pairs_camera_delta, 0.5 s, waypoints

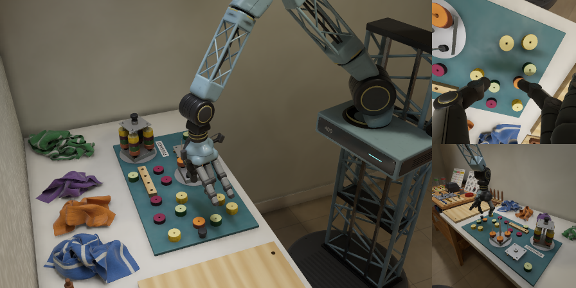R -51 129 1582, 2 84 54, 60 42 -68, 53, tips 0 -39 176, 30 124 157, 0 37 178, -30 125 157. Camera 1104, 0 -84 -55

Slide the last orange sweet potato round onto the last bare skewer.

position x=-5 y=+88 z=-32 rotation rx=-0.2 ry=-13.9 rz=-9.0 grip=+1 thumb thumb_x=+0 thumb_y=+0 thumb_z=+0 index index_x=+0 index_y=-1 index_z=+1 middle middle_x=+0 middle_y=+0 middle_z=+0 ring ring_x=+0 ring_y=+0 ring_z=+1
